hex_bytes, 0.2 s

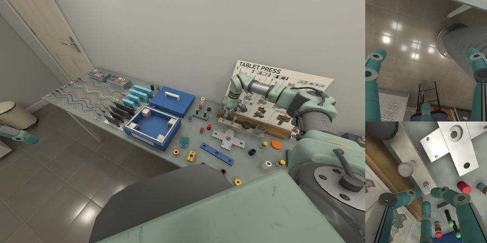R 279 581 525, 0 100 0, -100 0 -7, 21, tips 0 -19 147, 16 9 147, -16 9 147. L -408 230 109, 0 100 0, 95 0 31, 142, tips 0 82 147, 71 -41 147, -71 -41 147. Base. Camera 681, 0 78 63, 100 0 0

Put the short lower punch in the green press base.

8098008D2800800800DAD800800800800800800800800800800800800800800800000800800800800800800800800800800800800
